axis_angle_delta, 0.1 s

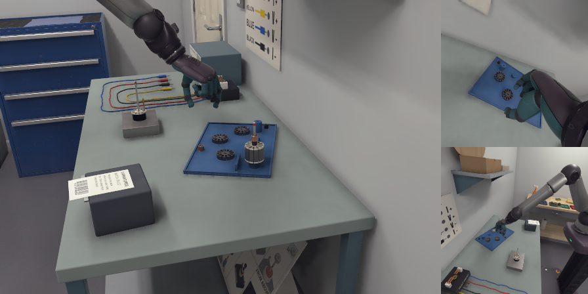R 666 59 106, 4 7 -100, 88 -48 0, 32, tips 15 14 124, 15 79 125, 6 43 74, -10 40 66, -21 39 60. Base. Camera 386 -955 469, 27 86 -42, 95 -32 -4

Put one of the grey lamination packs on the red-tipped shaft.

position: 2.4 -1.7 -3.9; rotation: -0.86 0.41 0.30 1.6; gripper: 3.2; thumb: 0.0 0.0 0.0; index: 0.0 0.0 0.0; middle: 0.0 0.0 0.0; ring: 0.0 0.0 0.0; little: 0.0 0.0 0.0
base: 0.0 0.0 0.0
